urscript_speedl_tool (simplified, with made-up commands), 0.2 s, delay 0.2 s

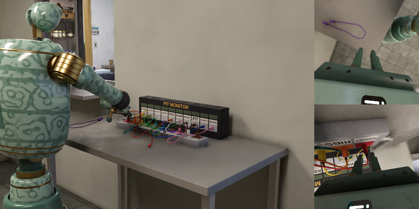R -171 418 2004, 41 52 75, -88 0 48, 23. L -574 226 2009, 25 96 -15, -51 0 -86, 23. Base. Camera 1311, 0 18 98, 100 0 0

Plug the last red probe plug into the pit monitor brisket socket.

right: speedl(in_tool([-0.007, 0.002, -0.054, -0.01, 0.01, 0.01]), a=5)
right: rq_move(203)
left: speedl(in_tool([0.000, 0.000, 0.000, 0.00, 0.00, 0.00]), a=5)
left: rq_move(201)
set_base([0.000, 0.000, 0.00])
